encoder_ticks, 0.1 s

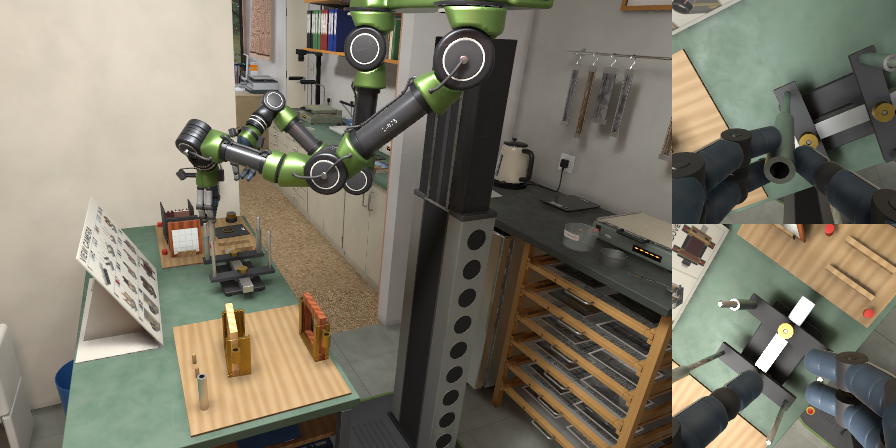R joints 33 -5 137 46 -99 125, 431 -332 1184, 25 0 -97, -74 -64 -20, 26, tips 0 -22 145, 12 21 146, -12 21 147. L joints -35 40 63 38 -98 103, 551 -187 1119, 1 4 -100, -49 -87 -4, 7, tips 0 13 145, 12 -10 147, -12 -11 147. Torso joints 821. Base. Camera 723 1063 1605, -37 -85 -38, -92 39 4
2423,1992,3607,2574,919,3472,26,0,-22,145,12,21,146,-12,21,147,1649,2508,2769,2482,934,3221,7,0,13,145,12,-10,147,-12,-11,147,821,0,0,2048

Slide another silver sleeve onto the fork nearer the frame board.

2423,1992,3607,2574,919,3472,26,0,-21,145,12,21,146,-12,21,147,1649,2500,2727,2478,972,3190,0,0,7,143,12,-5,144,-12,-5,145,821,0,0,2048
